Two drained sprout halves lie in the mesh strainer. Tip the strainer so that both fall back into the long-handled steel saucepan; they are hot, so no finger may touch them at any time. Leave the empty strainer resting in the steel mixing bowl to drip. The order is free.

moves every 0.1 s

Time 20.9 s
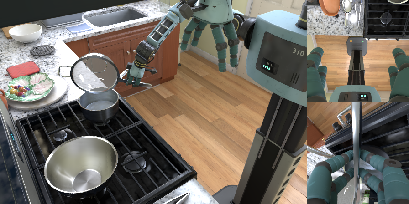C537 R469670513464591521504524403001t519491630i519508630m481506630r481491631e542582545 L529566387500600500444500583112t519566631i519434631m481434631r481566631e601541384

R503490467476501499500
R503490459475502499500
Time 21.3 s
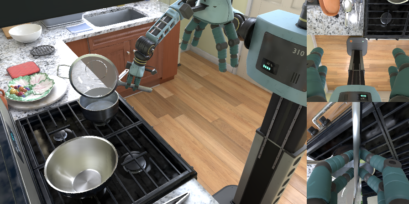C537 R470667500467594494502495400001t519491630i519508630m481506630r481490631e543580545 L529566387500600500444500583112t519566631i519434631m481434631r481566631e600541384

R504490444476503500500
R504489440477503500500
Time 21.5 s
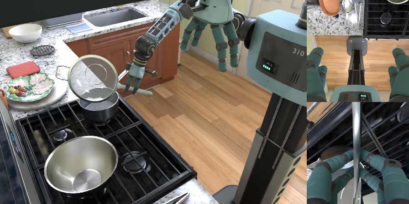C537 R470666494467593485501485401001t519491630i519508630m481506630r481490631e542582545 L529566387500600500444500583112t519566631i519434631m481434631r481566631e600541384

R504489438477503500500
R504489436478503500500
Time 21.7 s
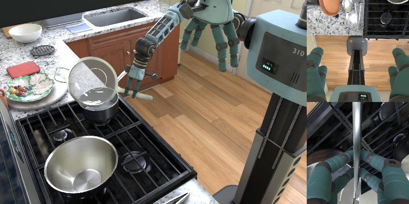C537 R471664481467590472499469405001t519491630i519508630m481506630r481490631e541584545 L529566387500600500444500583112t519566631i519434631m481434631r481566631e600541384

R504489435479503501500
R504488435479503501500
